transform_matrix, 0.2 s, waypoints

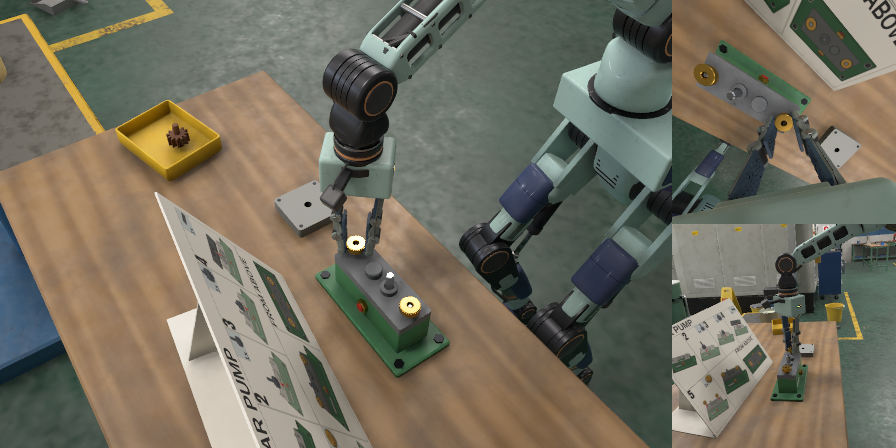R 629 72 105, 0 0 -100, 82 -57 0, 27. Camera 926 619 840, -29 -60 -75, -89 45 -1
matrix: 0.572 0.820 0.004 0.629 0.820 -0.572 -0.002 0.072 0.001 0.004 -1.000 0.105; gripper: 0.027

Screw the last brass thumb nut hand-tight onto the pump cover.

matrix: 0.897 0.443 0.002 0.628 0.443 -0.897 -0.004 0.073 0.000 0.005 -1.000 0.104; gripper: 0.001
